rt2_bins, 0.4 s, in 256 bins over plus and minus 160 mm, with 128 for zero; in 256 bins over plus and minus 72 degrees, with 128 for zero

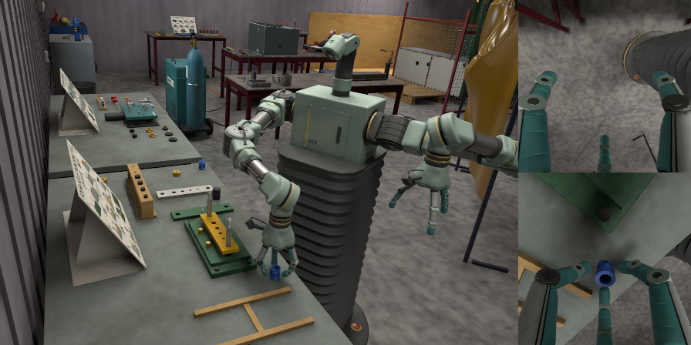R 527 101 33, 0 0 -100, -92 39 0, 44, tips 0 -30 147, 26 15 147, -26 15 146. L 290 403 228, 0 0 -100, 0 -100 0, 142, tips 0 82 147, 71 -41 147, -71 -41 147. Base. Camera 1349 572 753, -76 -51 -41, -58 81 7

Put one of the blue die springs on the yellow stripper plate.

0 128 128 128 128 128 128 189 128 132 128 125 126 128 131 126 128 128 128 128 128 128 128 0 128 128 128 128 128 128 128 128 128 128 128 128
